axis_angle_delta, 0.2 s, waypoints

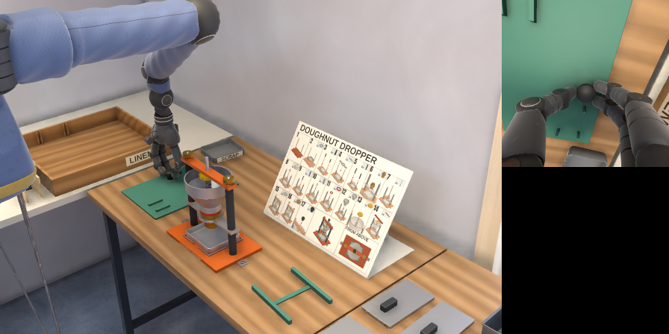R 729 188 40, 0 0 -100, -7 100 0, 28, tips 0 -27 177, 15 24 178, -15 24 179. Base. Camera -269 -1366 1036, 58 66 -48, 74 -67 -3

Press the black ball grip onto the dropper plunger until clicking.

position: 0.0 0.0 0.3; gripper: 1.0; thumb: 0.0 2.7 -1.2; index: 0.0 -1.8 -0.8; middle: 0.0 -1.8 -0.8
base: 0.0 0.0 0.0
